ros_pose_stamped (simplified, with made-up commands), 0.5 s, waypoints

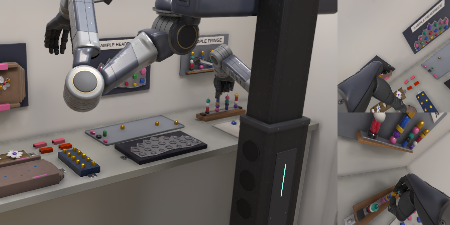R 451 -297 900, 3 -3 -100, 61 -79 4, 3, tips 18 33 106, 18 59 108, 6 43 64, -10 41 57, -21 41 52. L 355 401 1149, 0 0 -100, -100 0 0, 96, tips 15 12 123, 21 -106 124, 4 -106 125, -13 -107 122, -28 -104 102. Base. Camera -941 947 1434, 77 -55 -31, -57 -82 6
right_pose: {position: {x: 0.4514, y: -0.2971, z: 0.9003}, orientation: {x: 0.946, y: 0.325, z: 0.010, w: 0.019}}
right_gripper: {position: 0.0028}
right_thumb: {thumb_x: 0.0176, thumb_y: 0.0331, thumb_z: 0.1058}
right_index: {index_x: 0.0182, index_y: 0.0585, index_z: 0.1081}
right_middle: {middle_x: 0.0064, middle_y: 0.0433, middle_z: 0.0644}
right_ring: {ring_x: -0.0097, ring_y: 0.0410, ring_z: 0.0571}
right_little: {little_x: -0.0215, little_y: 0.0407, little_z: 0.0522}
left_pose: {position: {x: 0.3547, y: 0.4013, z: 1.1490}, orientation: {x: 0.707, y: -0.707, z: -0.001, w: 0.002}}
left_gripper: {position: 0.0960}
left_thumb: {thumb_x: 0.0150, thumb_y: 0.0120, thumb_z: 0.1231}
left_index: {index_x: 0.0211, index_y: -0.1056, index_z: 0.1242}
left_middle: {middle_x: 0.0040, middle_y: -0.1062, middle_z: 0.1253}
left_ring: {ring_x: -0.0126, ring_y: -0.1069, ring_z: 0.1215}
left_little: {little_x: -0.0282, little_y: -0.1044, little_z: 0.1022}
base: {forward: 0.0000, left: 0.0000, turn_left: 0.000}

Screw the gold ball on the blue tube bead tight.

right_pose: {position: {x: 0.4506, y: -0.2952, z: 0.9017}, orientation: {x: 0.995, y: 0.094, z: 0.002, w: 0.024}}
right_gripper: {position: 0.0093}
right_thumb: {thumb_x: 0.0176, thumb_y: 0.0274, thumb_z: 0.1076}
right_index: {index_x: 0.0183, index_y: 0.0620, index_z: 0.1082}
right_middle: {middle_x: 0.0065, middle_y: 0.0433, middle_z: 0.0654}
right_ring: {ring_x: -0.0097, ring_y: 0.0400, ring_z: 0.0582}
right_little: {little_x: -0.0215, little_y: 0.0407, little_z: 0.0532}
left_pose: {position: {x: 0.3549, y: 0.4018, z: 1.1486}, orientation: {x: 0.707, y: -0.707, z: 0.000, w: 0.001}}
